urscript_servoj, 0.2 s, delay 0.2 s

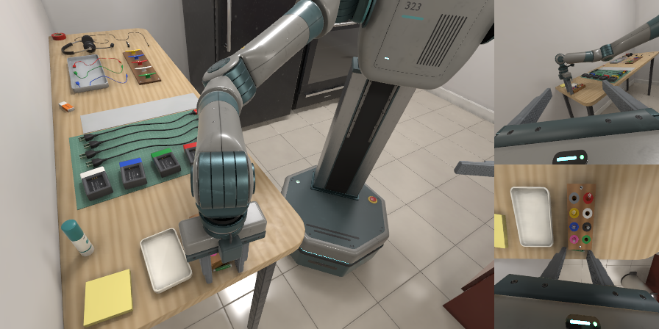R joints 66 31 -54 62 61 -100 -15, 750 -339 13, 0 0 -100, -60 80 0, 52. L joints 33 31 -22 108 107 -58 128, 598 51 216, 14 -99 -7, -99 -14 -8, 128. Torso joints 659. Camera 965 -260 514, -71 -16 -69, -27 96 6
servoj([1.1515, 0.5424, -0.9381, 1.0861, 1.0588, -1.7370, -0.2637]) # right
rq_move(152) # right
servoj([0.5720, 0.5434, -0.3909, 1.8805, 1.8618, -1.0175, 2.2318]) # left
rq_move(0) # left
set_torso([0.659])

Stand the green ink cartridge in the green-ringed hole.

servoj([1.1479, 0.5421, -0.9383, 1.0864, 1.0568, -1.7327, -0.2632]) # right
